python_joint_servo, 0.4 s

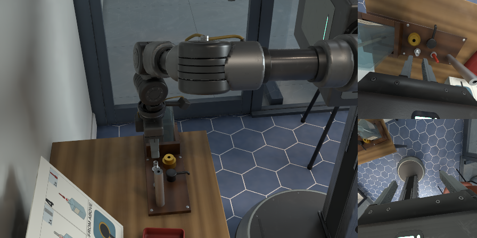R joints 135 36 -86 139 -79 46 -161, 328 -204 393, 0 0 -100, 0 -100 0, 110. L joints 99 13 -118 88 -64 9 -12, 554 134 94, 0 0 -100, -6 100 0, 25. Torso joints 705. Base. Camera 513 1070 964, -2 -77 -63, -100 4 -2
right.servo_j([2.362, 0.625, -1.510, 2.420, -1.378, 0.808, -2.813])
right.gripper.move(0.110)
left.servo_j([1.725, 0.233, -2.060, 1.543, -1.120, 0.166, -0.201])
left.gripper.move(0.025)
torso.move(0.705)
base.move(0.000, 0.000, 0.000)

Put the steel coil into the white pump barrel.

left.servo_j([1.687, 0.228, -2.072, 1.521, -1.098, 0.137, -0.215])
